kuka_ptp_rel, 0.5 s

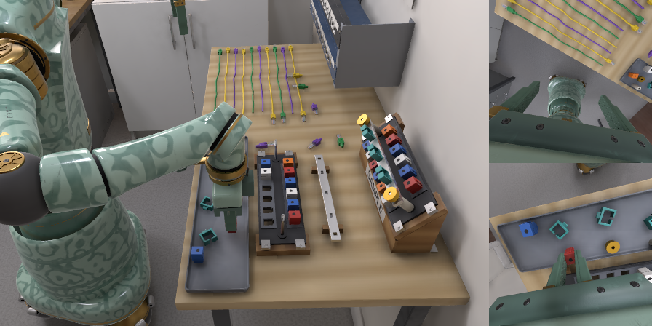R joints 109 85 -99 104 121 -103 66, 445 -485 46, -1 -1 -100, 26 97 -1, 16. L joints 136 21 -99 101 -94 105 -136, 457 48 227, 0 0 -100, 0 -100 0, 110. Torso joints 206. Camera 360 -968 625, 18 72 -67, 96 -27 -4

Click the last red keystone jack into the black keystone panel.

R: PTP_REL {A1 5.88, A2 -4.44, A3 -1.78, A4 -1.49, A5 3.88, A6 -4.34, A7 -36.76}
R: GRIP(0.0)
L: PTP_REL {A1 0.28, A2 0.00, A3 0.10, A4 -0.07, A5 0.09, A6 0.21, A7 -0.12}
SET_torso({t1 -1.7})
